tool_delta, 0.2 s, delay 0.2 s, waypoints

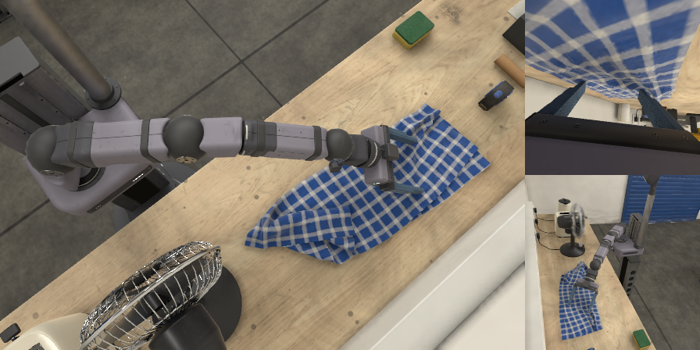R 374 901 263, 81 58 1, -2 0 100, 118. Camera 926, 0 97 26, 100 0 0

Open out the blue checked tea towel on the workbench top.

R496469441525509520458
